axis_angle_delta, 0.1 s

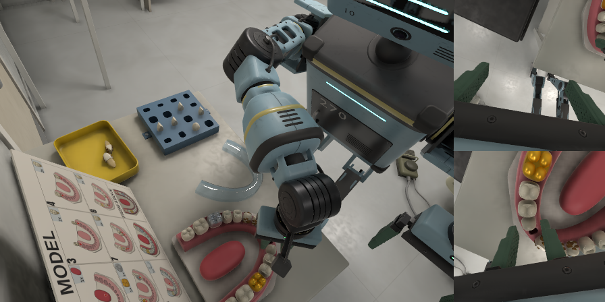R 533 96 78, 0 0 -100, 63 -78 0, 32. L 462 273 224, 0 0 -100, 0 -100 0, 110. Base. Camera 788 126 644, -48 -38 -79, -73 67 12

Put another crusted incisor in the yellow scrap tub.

right position: -0.5 -0.7 1.2; rotation: 0.00 0.00 1.00 10.0
left position: 0.0 0.0 0.0
base: 0.0 0.0 0.0
